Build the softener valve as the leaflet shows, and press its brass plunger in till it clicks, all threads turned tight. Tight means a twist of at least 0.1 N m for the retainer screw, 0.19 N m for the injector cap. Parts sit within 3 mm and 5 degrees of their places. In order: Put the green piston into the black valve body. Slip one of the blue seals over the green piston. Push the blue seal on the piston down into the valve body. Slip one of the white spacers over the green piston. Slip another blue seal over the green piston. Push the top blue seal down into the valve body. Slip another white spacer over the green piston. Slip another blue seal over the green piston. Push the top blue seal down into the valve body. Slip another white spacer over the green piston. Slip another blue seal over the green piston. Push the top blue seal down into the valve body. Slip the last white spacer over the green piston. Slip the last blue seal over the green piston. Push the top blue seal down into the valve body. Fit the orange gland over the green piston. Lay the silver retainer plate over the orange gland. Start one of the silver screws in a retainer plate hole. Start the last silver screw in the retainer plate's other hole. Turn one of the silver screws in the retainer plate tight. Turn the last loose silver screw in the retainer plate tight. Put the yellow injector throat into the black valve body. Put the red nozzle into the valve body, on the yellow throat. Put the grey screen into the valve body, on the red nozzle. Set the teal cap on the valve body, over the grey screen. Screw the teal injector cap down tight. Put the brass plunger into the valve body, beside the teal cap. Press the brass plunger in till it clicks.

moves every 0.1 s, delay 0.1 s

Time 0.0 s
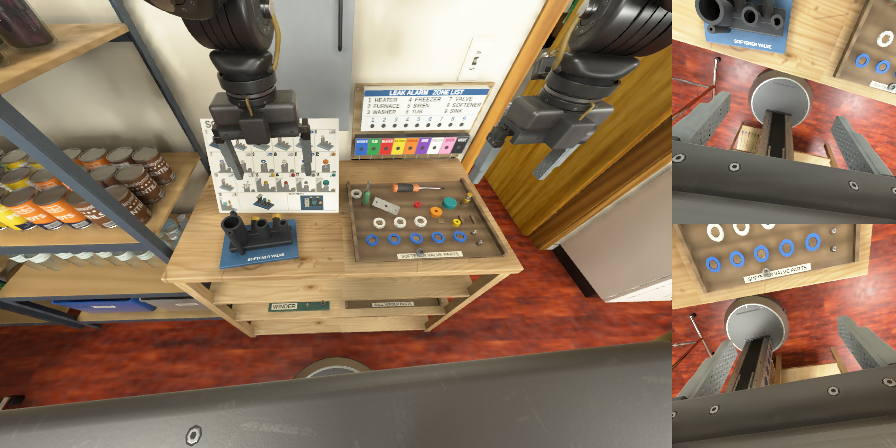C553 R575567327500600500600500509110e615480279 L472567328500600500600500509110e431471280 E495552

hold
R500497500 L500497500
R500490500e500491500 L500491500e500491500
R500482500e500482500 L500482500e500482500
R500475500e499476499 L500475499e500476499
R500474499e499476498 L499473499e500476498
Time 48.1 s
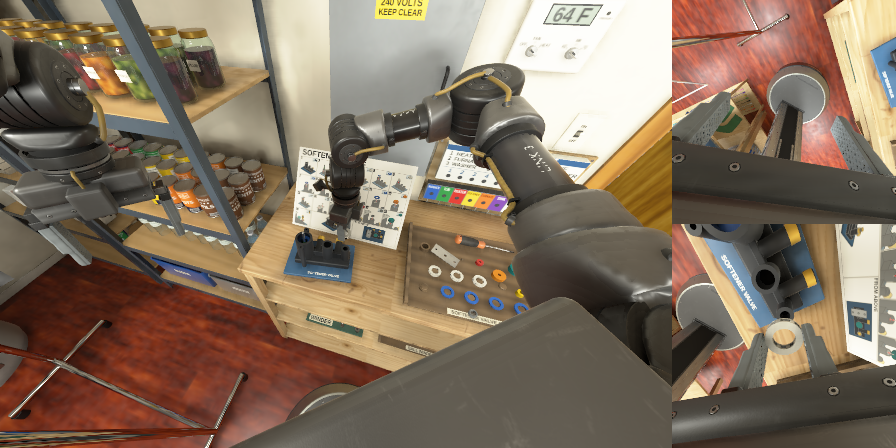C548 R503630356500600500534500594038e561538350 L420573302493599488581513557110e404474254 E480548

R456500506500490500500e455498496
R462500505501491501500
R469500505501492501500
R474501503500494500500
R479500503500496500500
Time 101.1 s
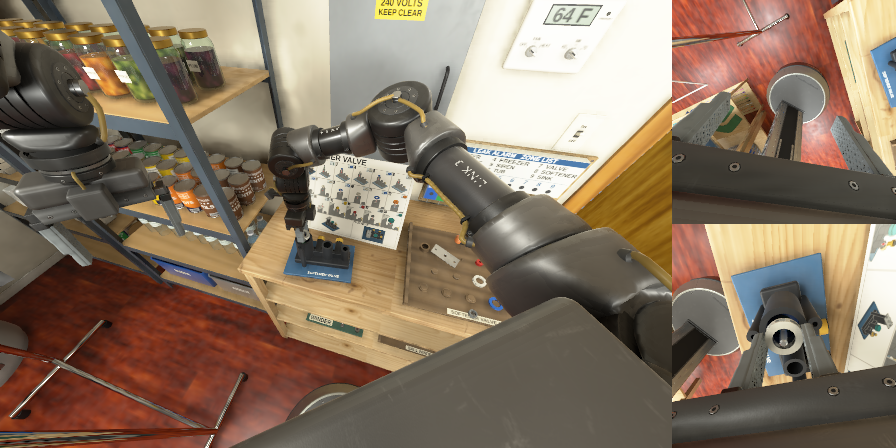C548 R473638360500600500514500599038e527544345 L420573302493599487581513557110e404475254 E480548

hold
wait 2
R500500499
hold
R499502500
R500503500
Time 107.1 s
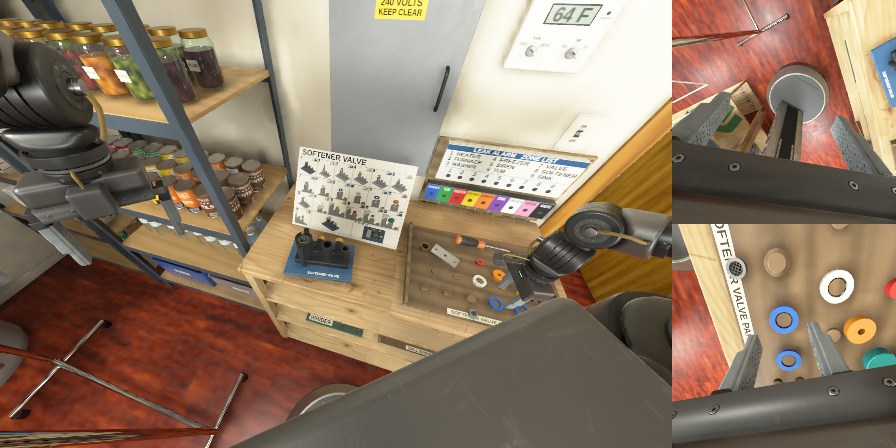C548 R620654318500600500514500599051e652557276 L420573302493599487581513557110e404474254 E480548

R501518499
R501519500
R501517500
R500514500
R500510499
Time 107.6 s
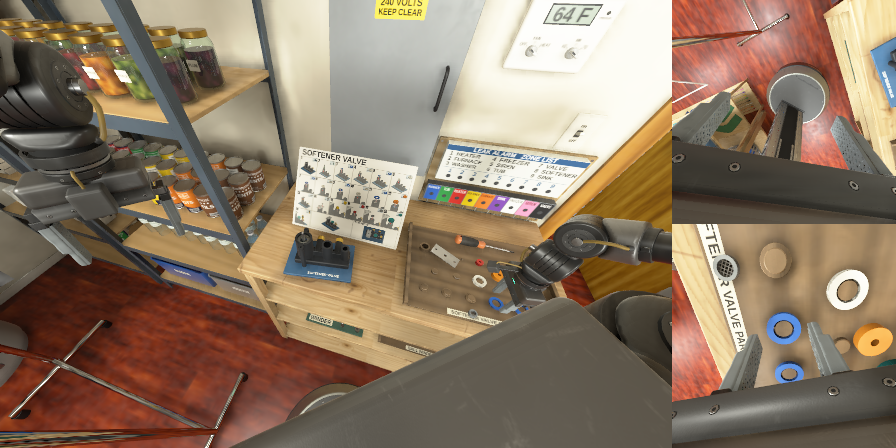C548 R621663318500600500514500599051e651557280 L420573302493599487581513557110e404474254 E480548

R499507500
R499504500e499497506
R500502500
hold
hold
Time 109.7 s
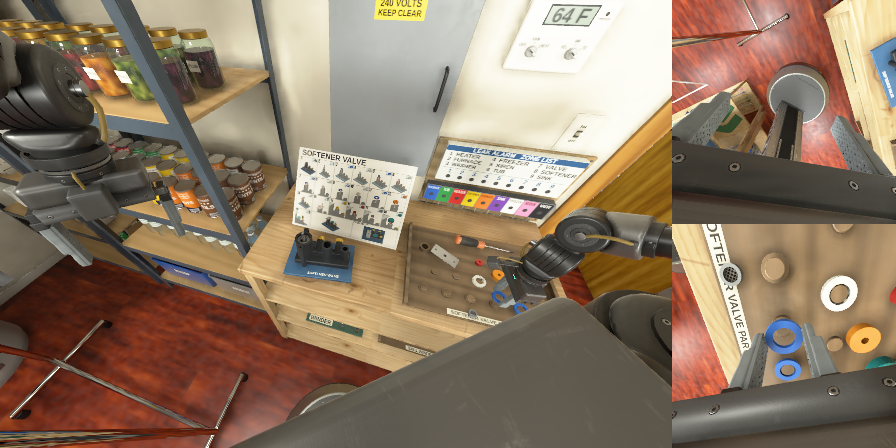C548 R618657320500600500514500599038e651556280 L420573302493599487581513557110e404475254 E480548

R460478531
R455483533
R453486531
R451487527
R449488523
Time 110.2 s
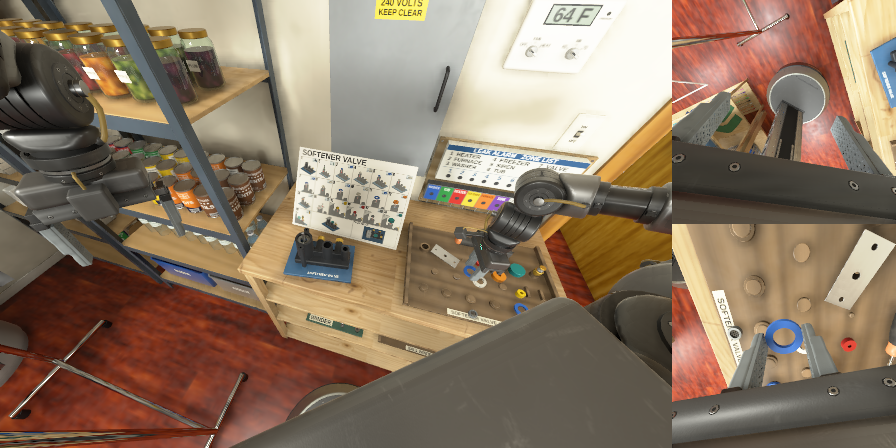C548 R596646335500600500514500599038e643555300 L420573302493599487581513557110e404475254 E480548

R448487520
R446487518e463490547
R445487516e458480545
R445487514e453476543
R445487512e453480538
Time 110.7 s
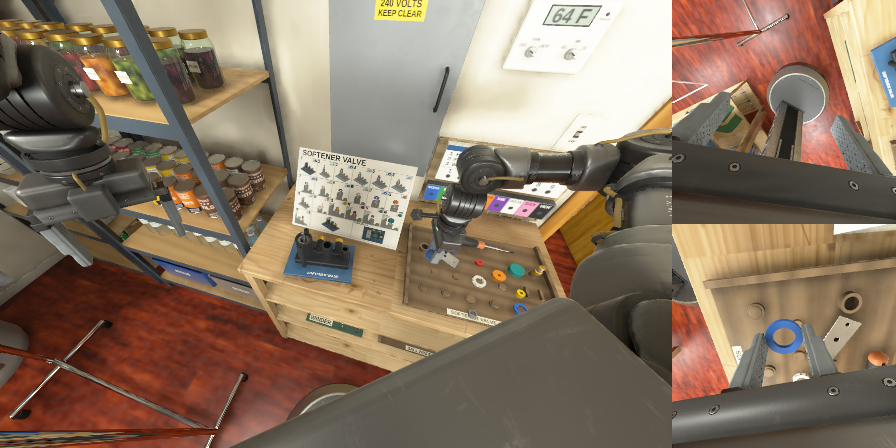C548 R569640345500600500514500599038e624551325 L420573302493599487581513557110e404474254 E480548

R445487511e449479534
R445488511e447481530
R445488511e446485526
R444489510
R444491510
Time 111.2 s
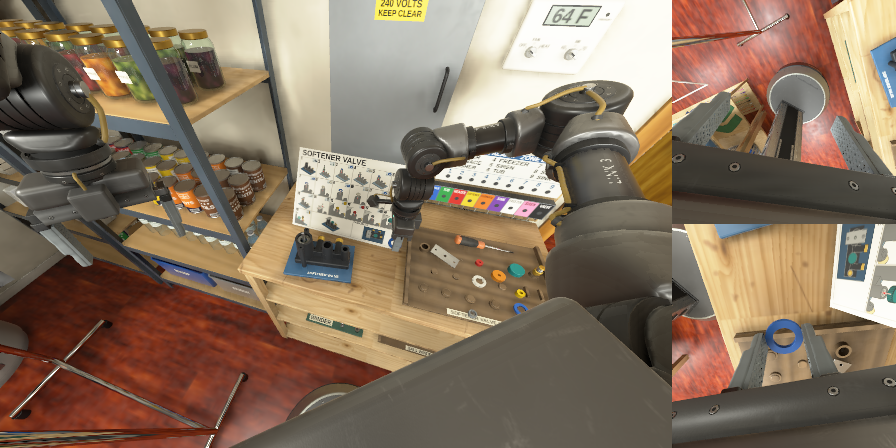C548 R540634351501600500514500599038e597541343 L420573302493599487581513557110e404475254 E480548

R444493509
R443495509
R443497508e444492508
R444499507e441486503
R446499508
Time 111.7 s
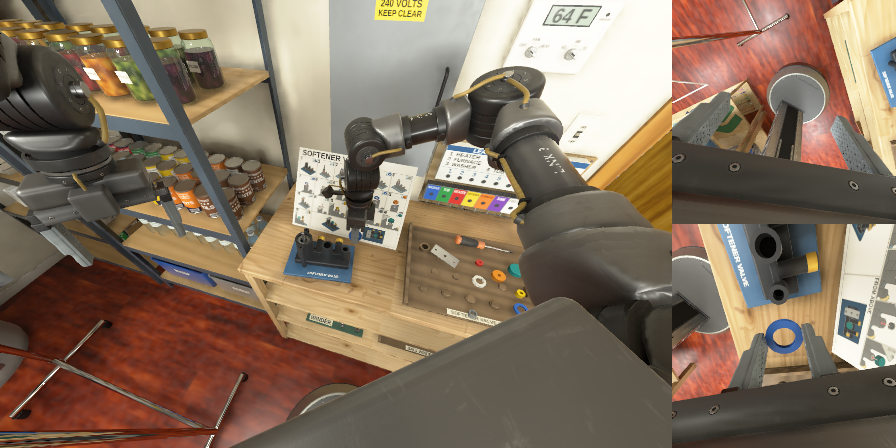C548 R511631355500600499514501599038e569539350 L420573302493599487581513557110e404475254 E480548

R449499507
R455500506
R460500506
R467499505
R472500504
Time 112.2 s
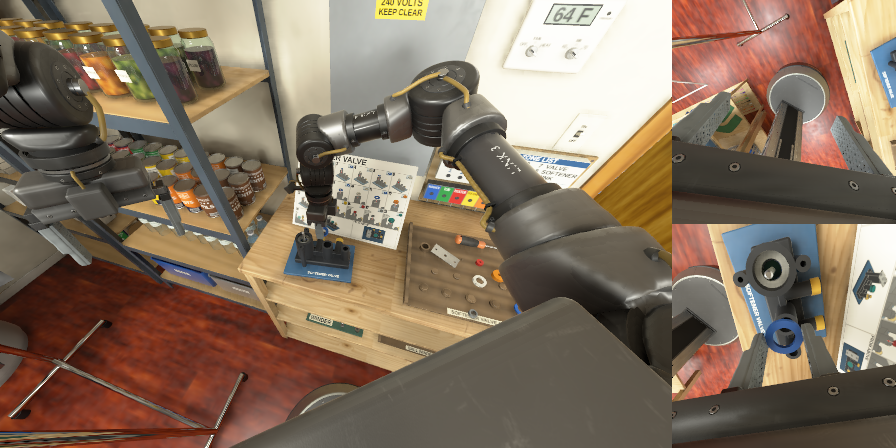C548 R487631358500600499514501599038e544537349 L420573302493599487581513557110e404474254 E480548

R477501503
R482501502
R485502502
R487505502
R490509502
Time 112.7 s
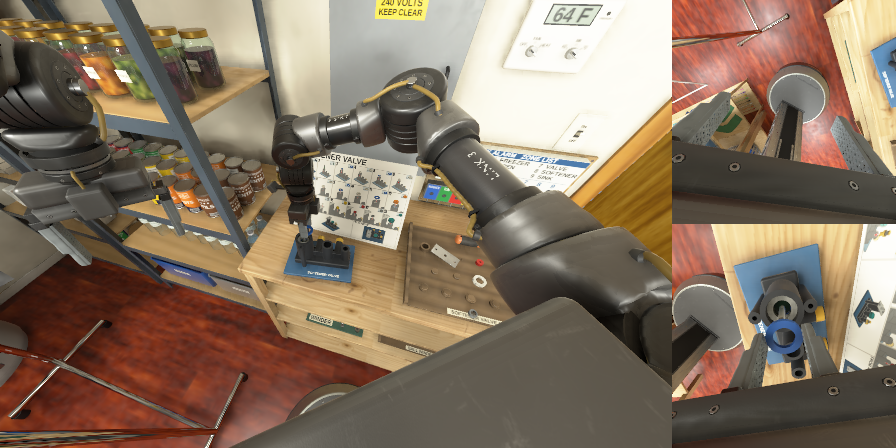C548 R476631360500600500514500599038e532539346 L420573302493599487581513557110e404474254 E480548

R494512501
R497514500
R499514500e495506499
R500512500
R500509500
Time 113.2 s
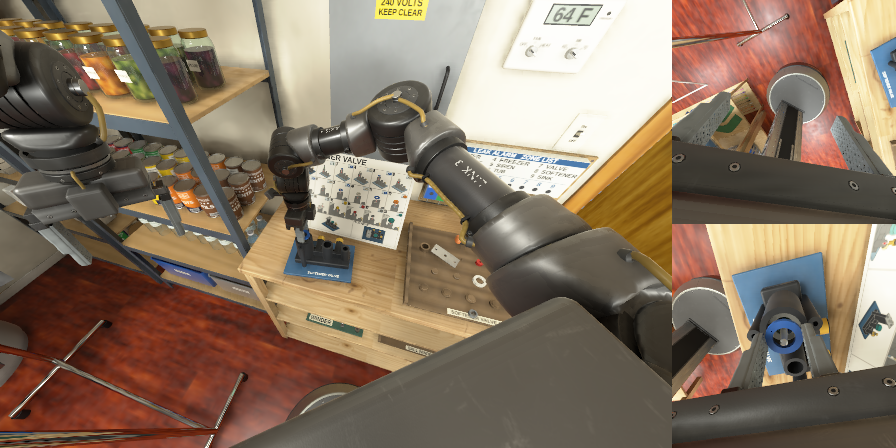C548 R474638360500600500514500599038e527543345 L420573302493599487581513557110e404475254 E480548

R500506500
hold
hold
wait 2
R500500500
R499502500
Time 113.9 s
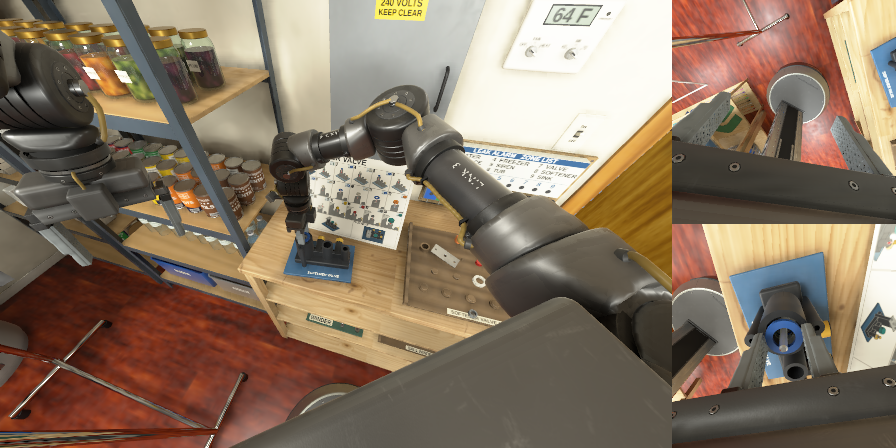C548 R474640360500600500514500599038e527545345 L420573302493599487581513557110e404475254 E480548

R499503499
R500502499
hold
hold
R501501500500500500510
R501501500500500500507
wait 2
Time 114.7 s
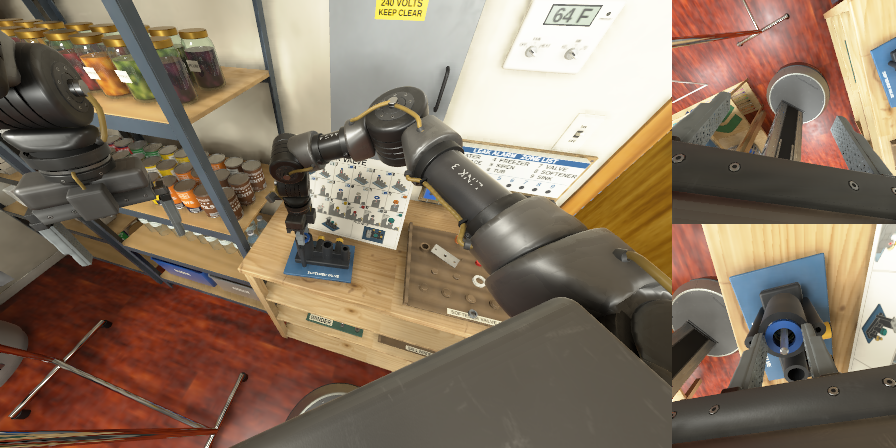C548 R473641360500600500514500599038e527545346 L420573302493599487581513557110e404475254 E480548

hold
R500500500
R500499500
R500497500
R500495500
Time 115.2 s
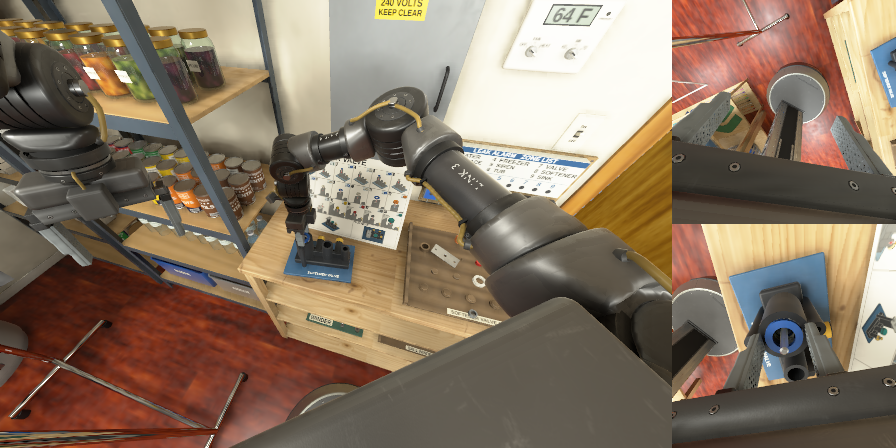C548 R473641360500600500514500599045e527545345 L420573302493599487581513557110e404475254 E480548

R500494500
hold
R500498500
hold
R500500500500500500494
hold
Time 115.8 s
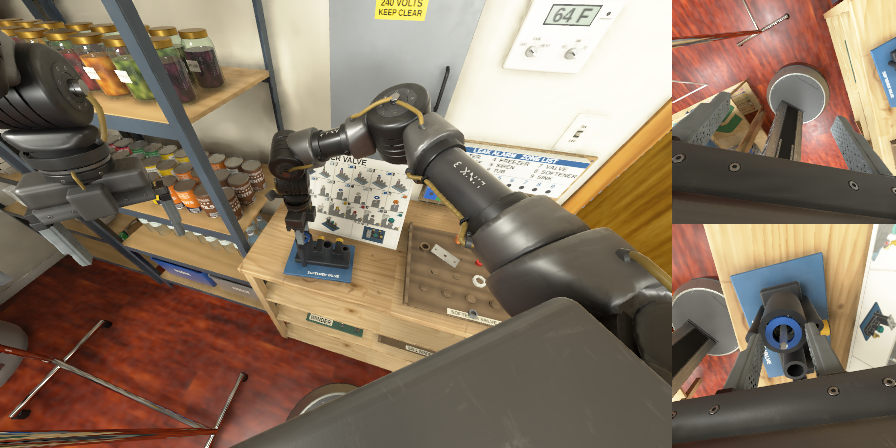C548 R474639360500600500514500599045e527544345 L420573302493599487581513557110e404475254 E480548

hold
R500500499500500500494
hold
R500500500500500500494
hold
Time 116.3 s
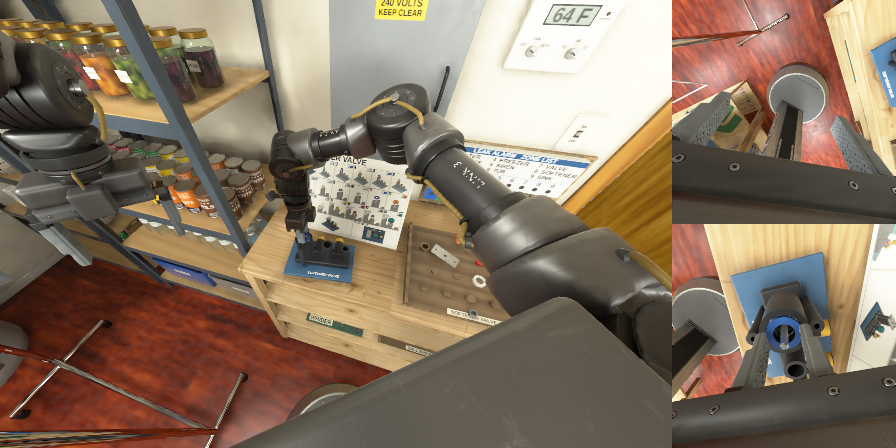C548 R474639360500600500514500599028e527544345 L420573302493599487581513557110e404475254 E480548

R500500500500500500494
hold
R500499500500500500494
hold
R500500500500500500497
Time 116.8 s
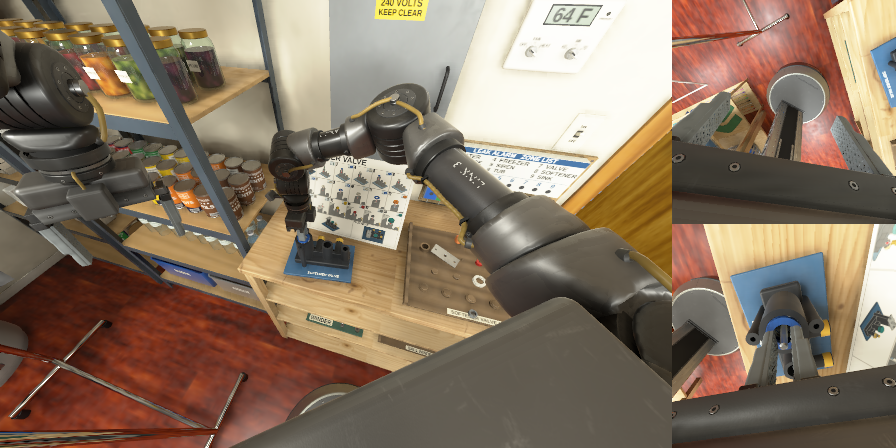C548 R473639360500600500514500599016e527544345 L420573302493599487581513557110e404475254 E480548

R500502500
R500505500
R500508500
R500510500
R500512500
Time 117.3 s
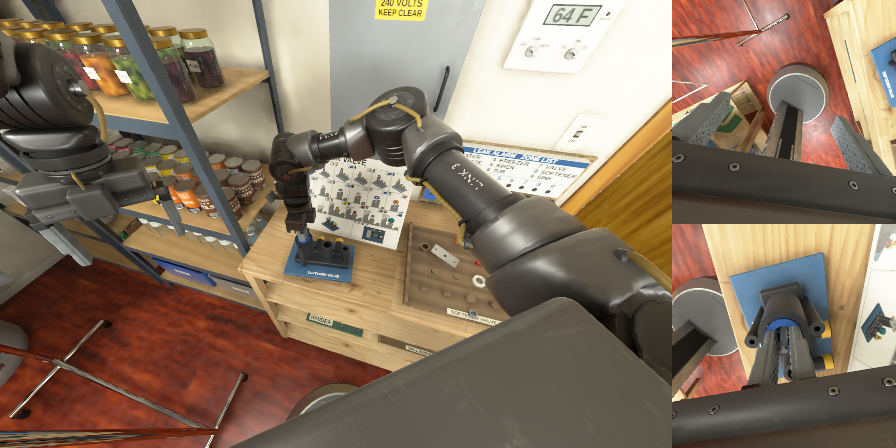C548 R473641360500600500514500599013e527545346 L420573302493599488581513557110e404475254 E480548

R500516500
R500518500
R500519500
R500524500
R500528500
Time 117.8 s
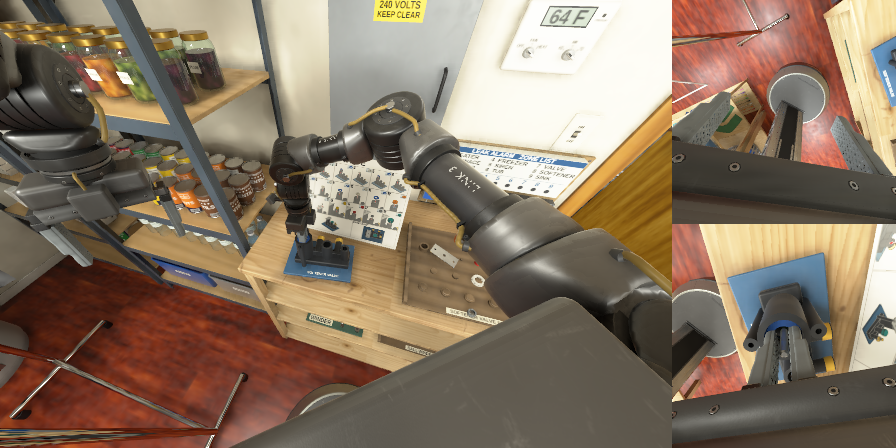C548 R473642362500600501515499599013e526547347 L420573302493599488581512557110e403475256 E480548

R500531500
R501533500
R501532500
hold
hold
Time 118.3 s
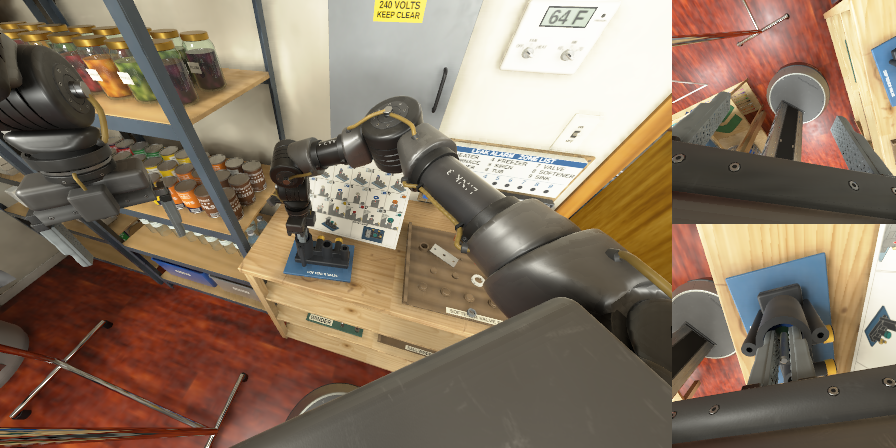C548 R473644362500600501515499599013e525549347 L420573302493599488581512557110e403475256 E480548

hold
R500522500
R500517500
R500508500
R500496500
R500478500
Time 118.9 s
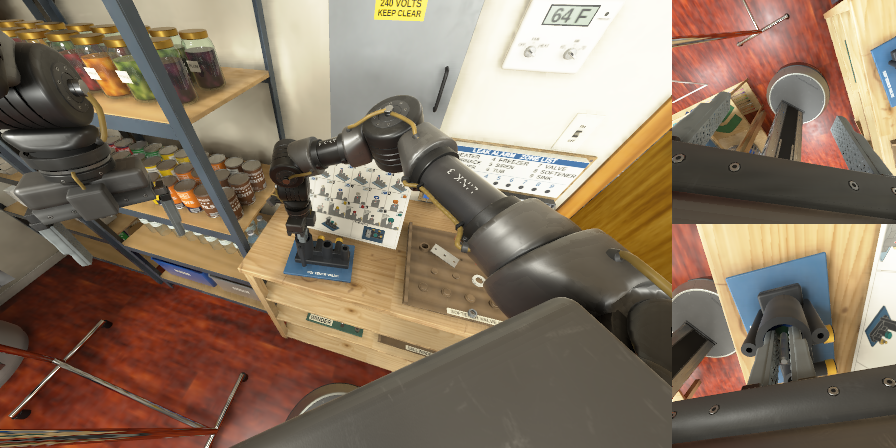C548 R473644361501600500515500599013e526548346 L420573302493599488581513557110e404475254 E480548

R503461499e510471501
R519462495e523469504
R537475493
R549489494
R553498495500500500537
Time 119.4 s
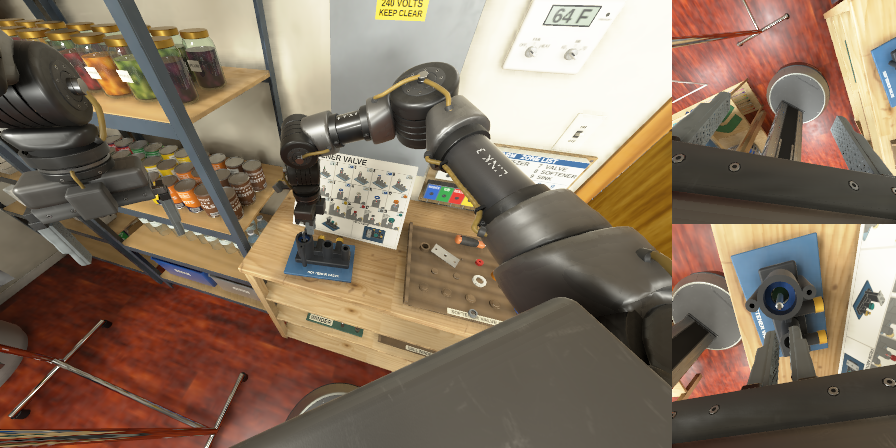C548 R483630359500600500514500599013e536537348 L420573302494599488581512557110e404475255 E480548

R555503494
R555503492e554498503
R555502491e551496499
R554502491
R554504491
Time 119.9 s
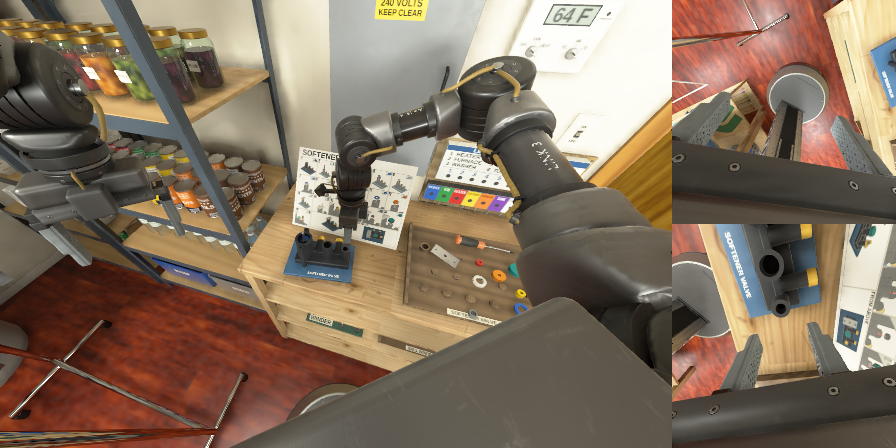C548 R512631355500600501514499599050e564535350 L420573302494599487581513557110e404474254 E480548

R555506492
R554508492
R554510491
R553511490e548507483
R553512490e547508480
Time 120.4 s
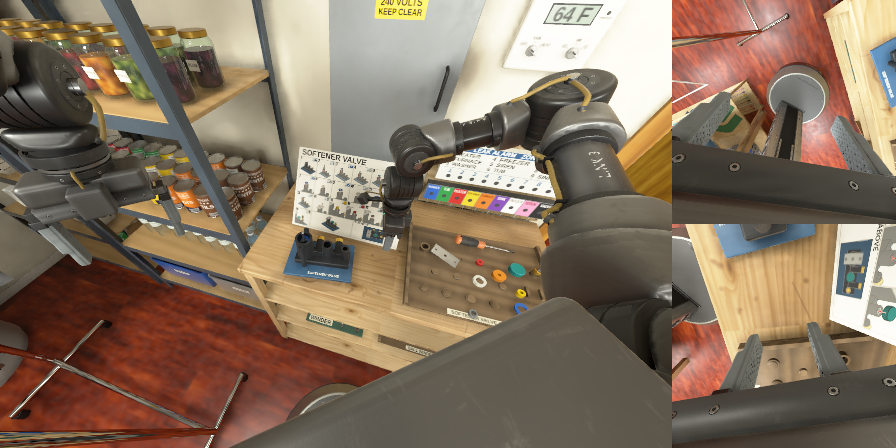C548 R539634351500600500514500599050e591538345 L420573302493599487581513557110e404474254 E480548

R553513490e549510476
R553514490e548512473
R553514491e546514470
R552514491e545513467
R553515490e543512464
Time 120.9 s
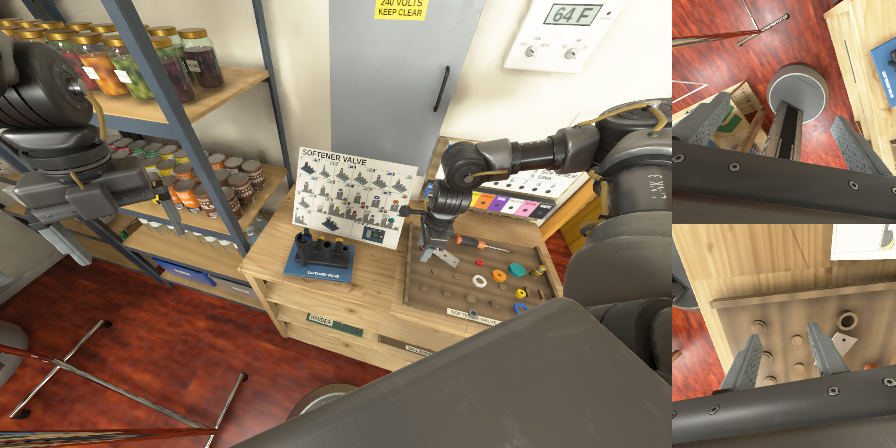C548 R567641346500600500514500599050e616544332 L420573302493599487581513557110e404475254 E480548

R552514490e539516462
R553513490e537518459
R553514490
R550513491
R547512491
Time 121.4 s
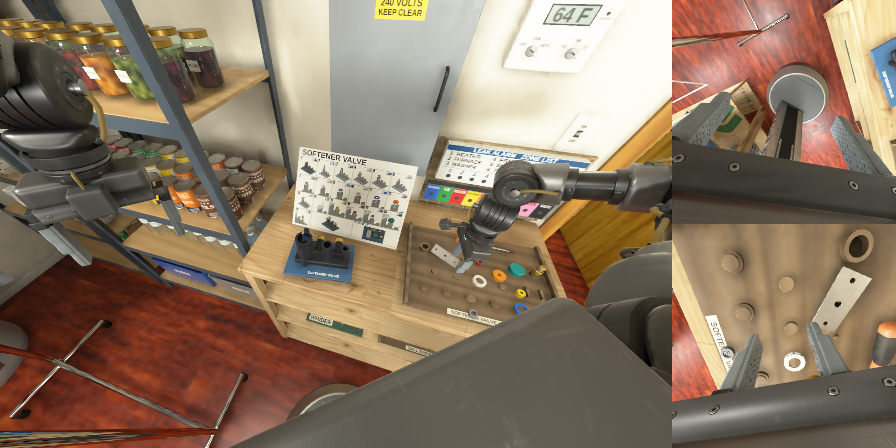C548 R594648341500600500514500599050e637552311 L420573302493599487581513557110e404475254 E480548

R541510493
R535509494
R528507495
R522506496
R514504498
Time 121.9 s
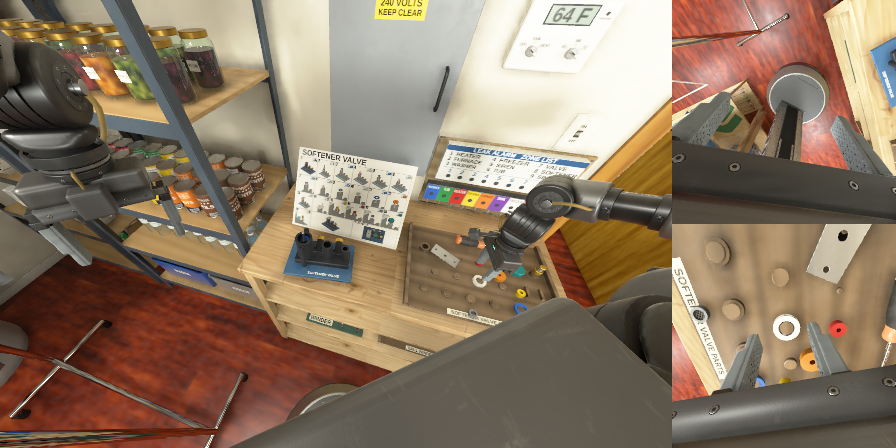C548 R613653338500600500514500599050e645556296 L420573302493599487581513557110e404475254 E480548

R509502499
hold
R501500499
hold
R500500500
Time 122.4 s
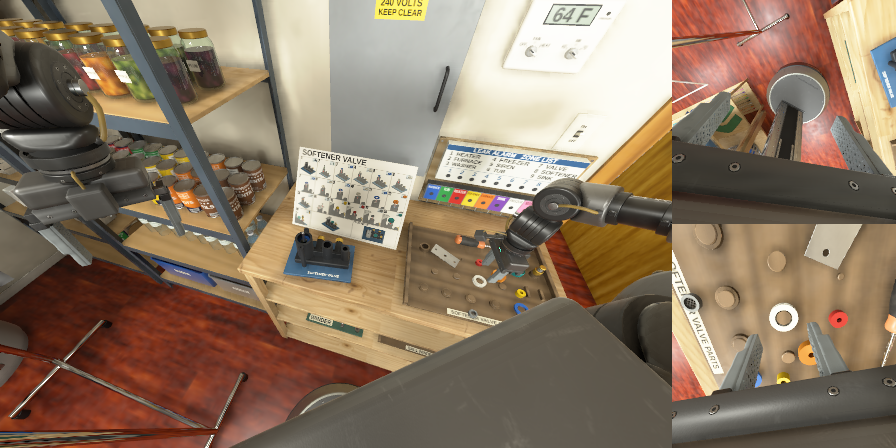C548 R617654337500600500514500599050e647556293 L420573302493599487581513557110e404475254 E480548

hold
R500502500
R500506500
R500512500
R500518500
R500521500
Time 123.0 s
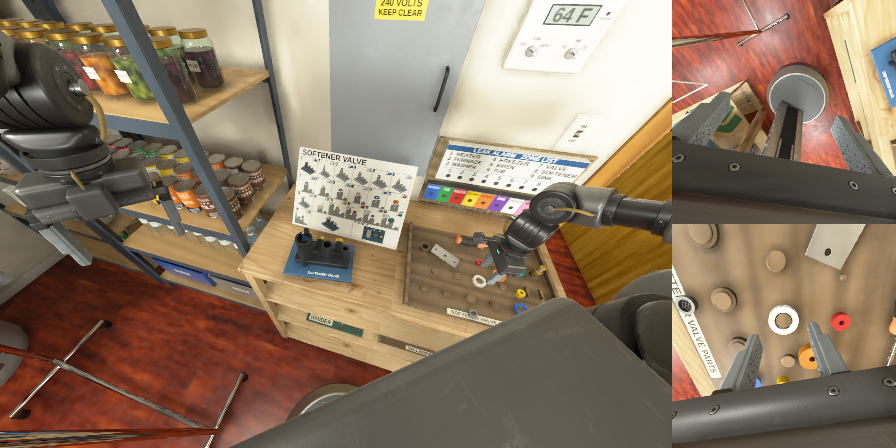C548 R617658337500600500514500599050e646556294 L420573302493599487581513557110e404475254 E480548

R500521500
R500518499
R500513499
R500509500
R500506500
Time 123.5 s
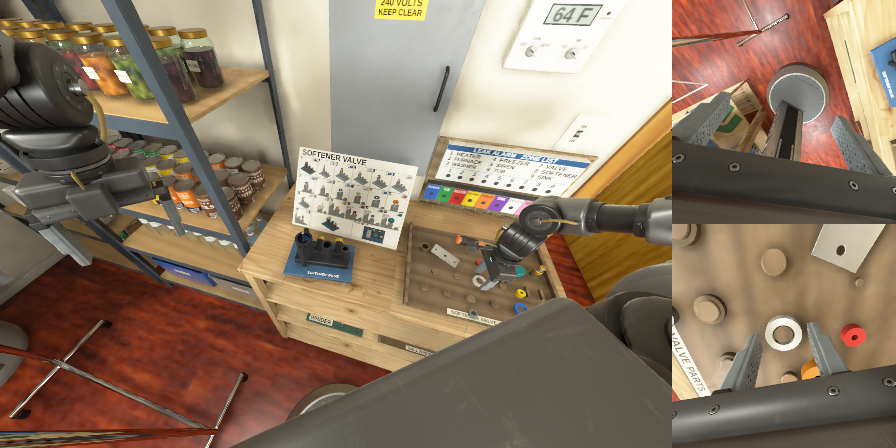C548 R617667337500600500514500599050e644557299 L420573302493599487581513557110e404475254 E480548

R499504500
hold
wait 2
R500499499500500500494
hold
R500500500
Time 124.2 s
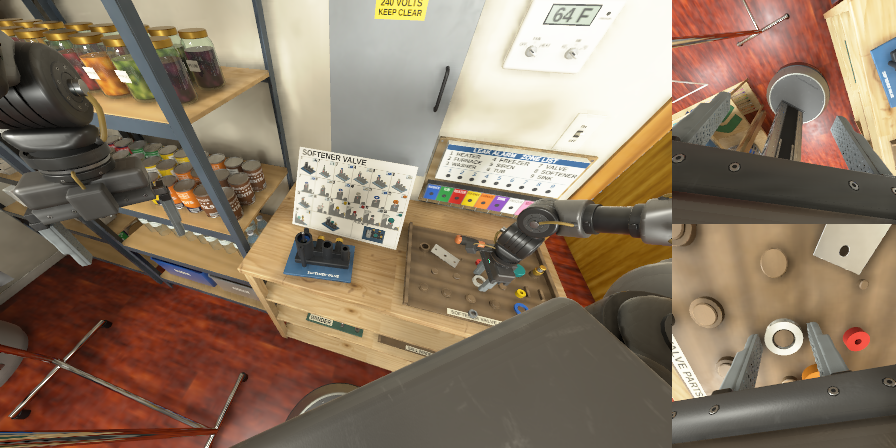C548 R617668337500600500514500599050e643557300 L420573302493599487581513557110e404475254 E480548

R500500500500500500494
R500500500
R500500500500500500494
hold
R500500500500500500494
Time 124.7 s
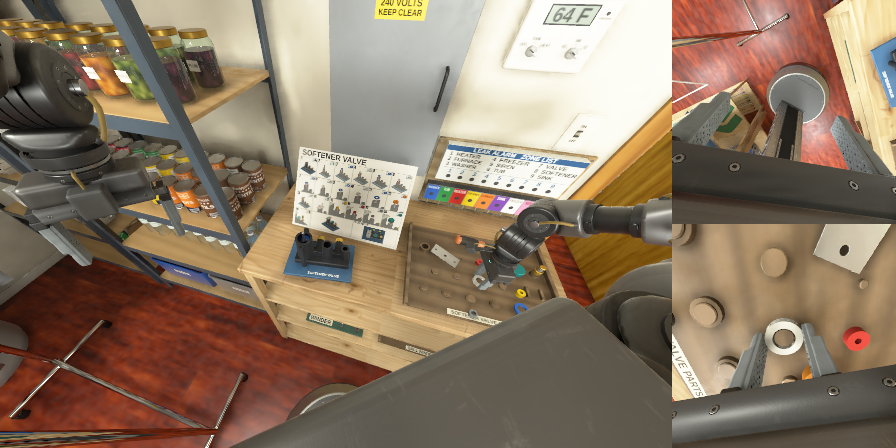C548 R617668337500600500514500599038e643557300 L420573302493599487581513557110e404475254 E480548

R500498500
R500494500
R500488500
R499481500
R493474501
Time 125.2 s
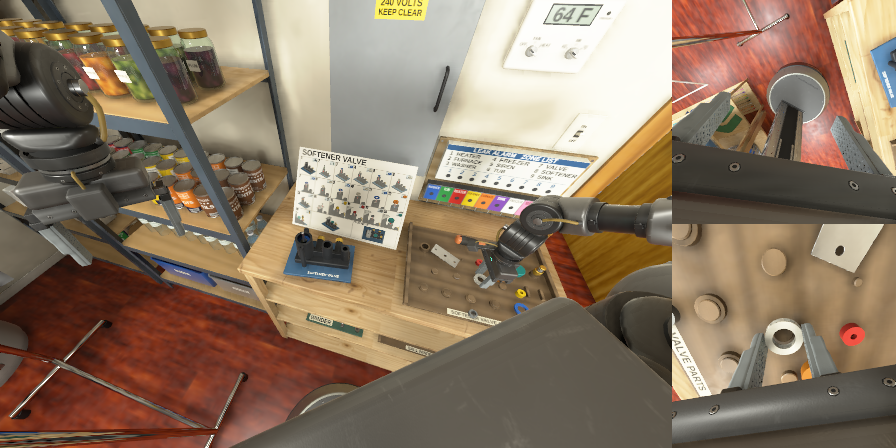C548 R617665337500600500514500599038e644557299 L420573302493599487581513557110e404475254 E480548

R483467503
R470466505
R458471508
R451478509
R448483510
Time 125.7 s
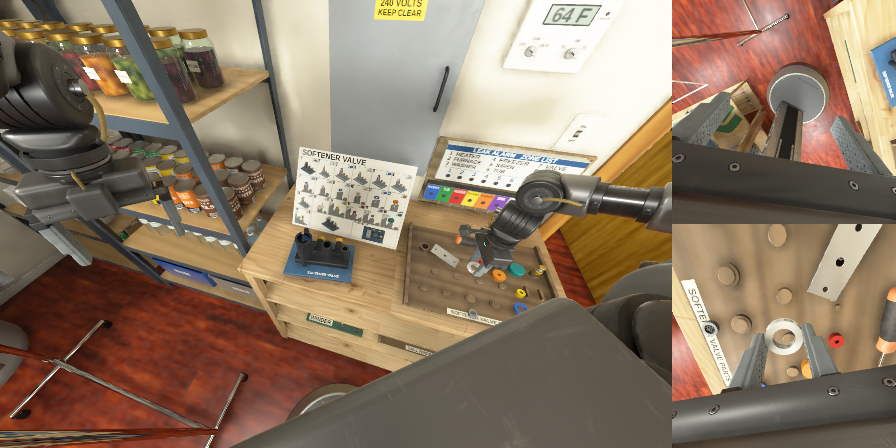C548 R603650340500600501515499599038e643555301 L420573302493599487581513557110e404475254 E480548

R446485510
R446486509
R446487509
R447487509
R446486510e459489538
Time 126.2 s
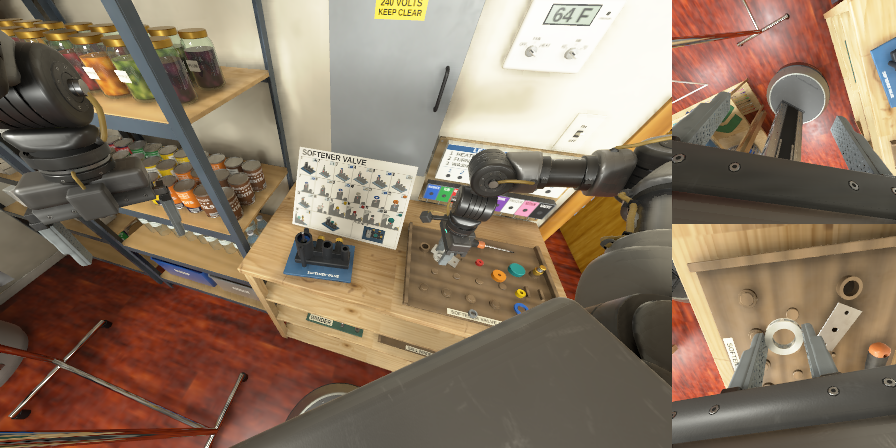C548 R575642345501600500515500599038e629551321 L420573302493599487581513557110e404475254 E480548

R446486510e456485536
R446486509e450478534
R446486509e449479530
R447487510e451485525
R447489510e452489521
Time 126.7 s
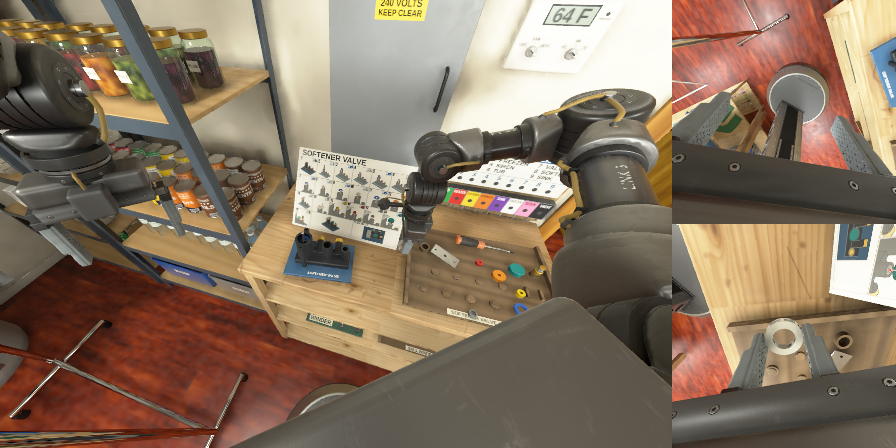C548 R548635349501600500515500599038e604543339 L420573302493599487581513557110e404474254 E480548

R446490510
R445492508
R445494508e443487512
R445496508e444488509
R445497508e447494506
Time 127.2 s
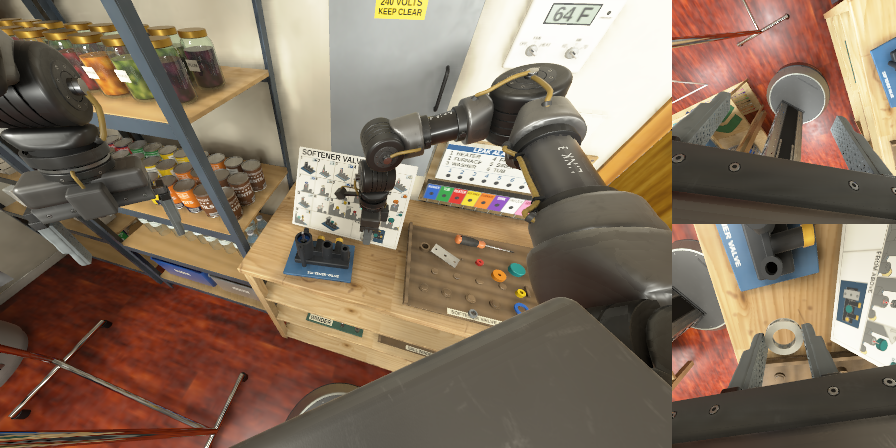C548 R519631354501600500514500599038e577538348 L420573302493599487581513557110e404475254 E480548

R446499507e448500503
R449500507
R453500507
R458500506
R463499505
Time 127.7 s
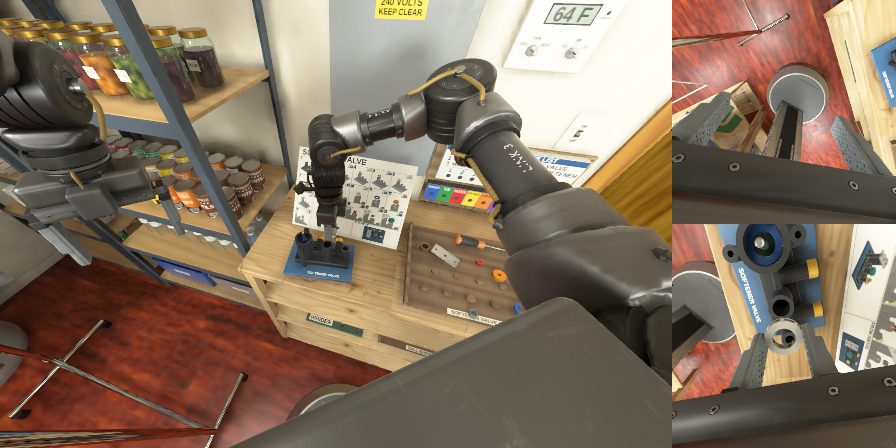C548 R493630358501600500515500599038e550537349 L420573302493599487581513557110e404474254 E480548

R469499504
R474500504
R479501503
R484502502
R486503502
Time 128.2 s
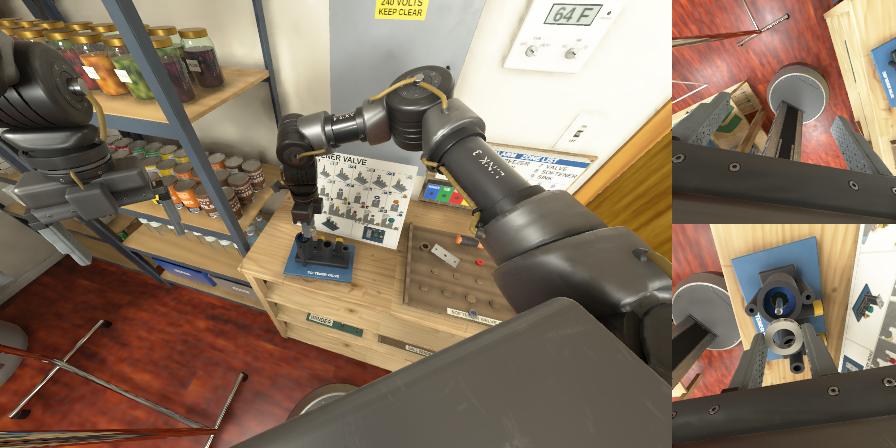C548 R478631360501600500514500599038e534538347 L420573302493599487581513557110e404474254 E480548

R487505502
R490508502
R495512501
R498514500e494508499
R500515500e495507499
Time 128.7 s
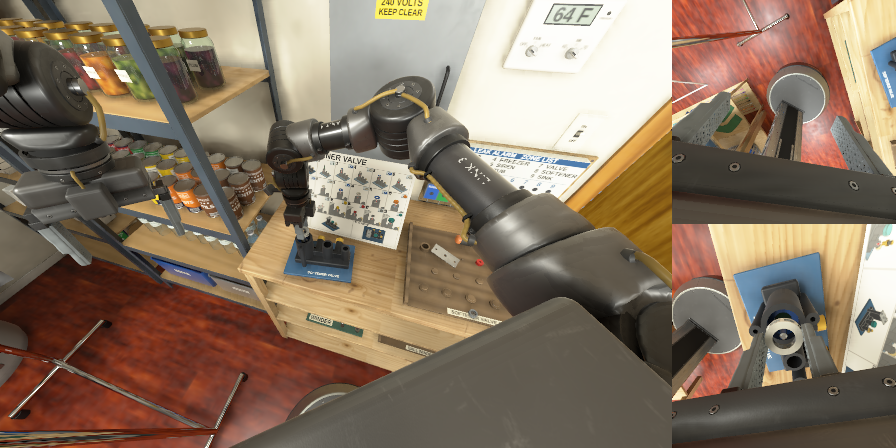C548 R474635360501600500514500599038e528542345 L420573302493599487581513557110e404474254 E480548

R500512500
R501509499
R500504500
R500502500
hold
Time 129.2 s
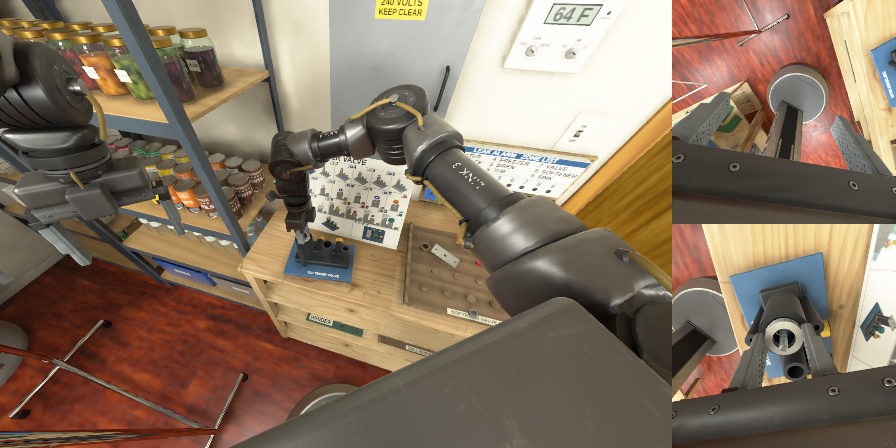C548 R473640360500600500515500599038e527545345 L420573302493599487581513557110e404474254 E480548

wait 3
R500500500
R500501500
R500502500
R500502500
R500502500
hold
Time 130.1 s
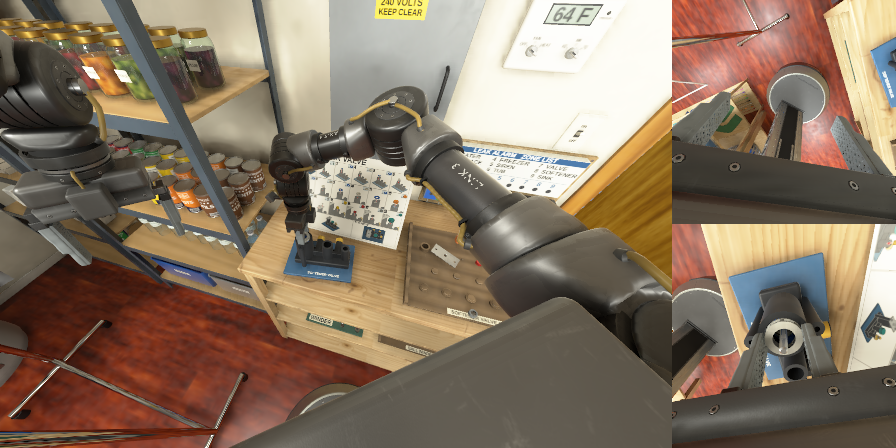C548 R473640360500600500514500599038e527545345 L420573302493599487581513557110e404474254 E480548

hold
hold
R500500499500500500510
hold
hold
hold
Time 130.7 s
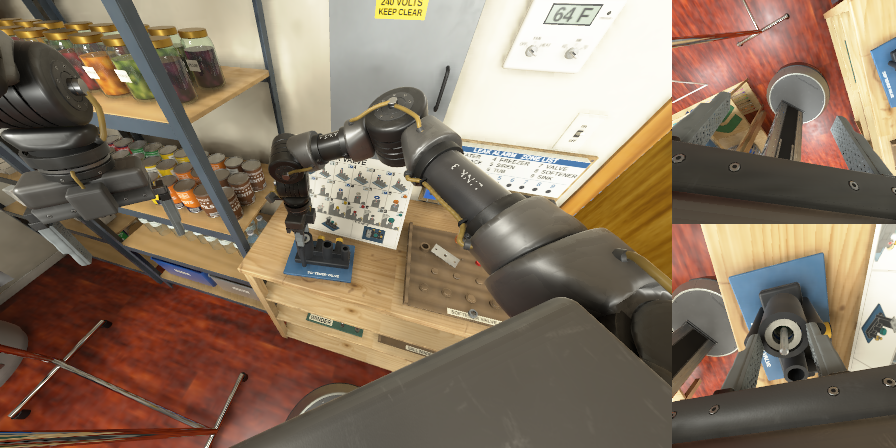C548 R473641360500600500514500599048e527545345 L420573302493599487581513557110e404474254 E480548

R501498500
R501494500
R500486500
R500478500
R510476499
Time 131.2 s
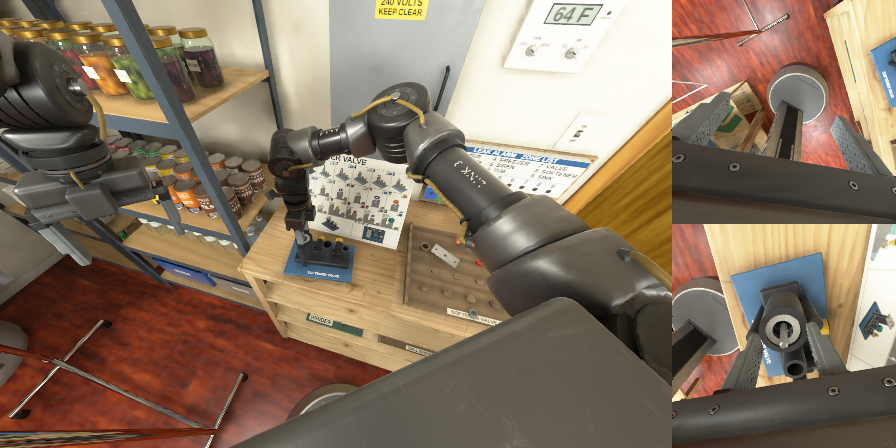C548 R473637360500600500514500599048e527544345 L420573302493599487581513557110e404474254 E480548

R527479496
R542487494
R552495493e551490509
R557501492
R557502492
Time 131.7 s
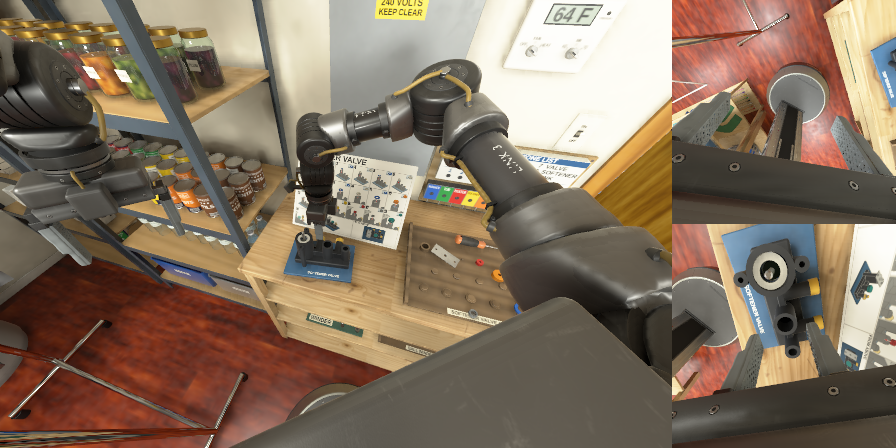C548 R491630358500600501514499599048e544537349 L420573302493599487581513557110e404474254 E480548

R556502492
R555502492
R556503491
R556504491e552498491
R556505491
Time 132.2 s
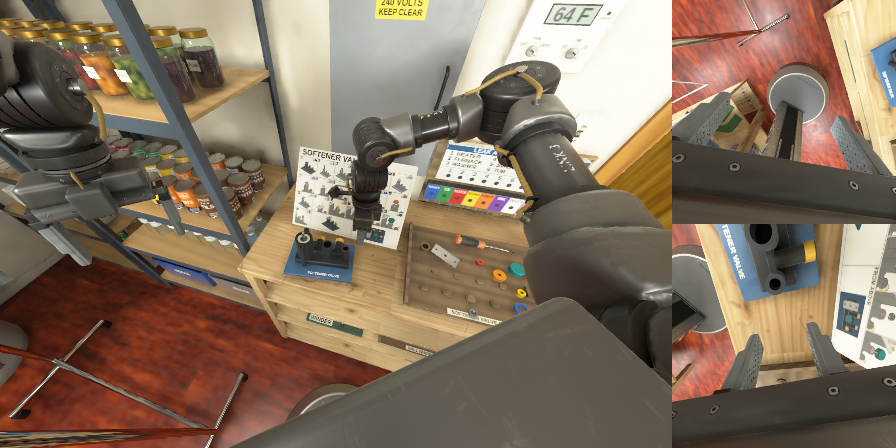C548 R521631354500600500514500599048e573537349 L420573302494599487581512557110e404474254 E480548

R555506491
R555508490
R555510489
R554510489
R555510489e550509472
